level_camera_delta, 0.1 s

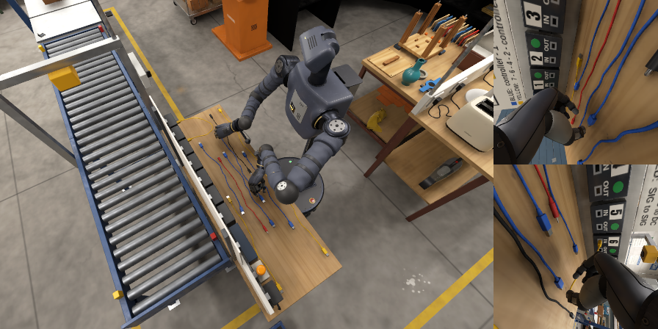R -180 1176 880, -34 74 58, -86 1 -51, 14, tips 15 26 124, 15 67 125, 7 44 74, -10 40 66, -22 39 59. L 46 1177 497, 34 74 -58, 86 0 51, 14, tips 15 -26 125, 15 -67 126, 6 -43 74, -10 -41 66, -21 -39 60. Base. Camera 1227, -2 87 49, 100 2 0

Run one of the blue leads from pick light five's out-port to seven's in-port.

R499500501500500500501t500500500i500501500m500500500r500500499l500500500 L500500500500500500499t500500500i500500500m500500500r500500500l500500500 B500500500
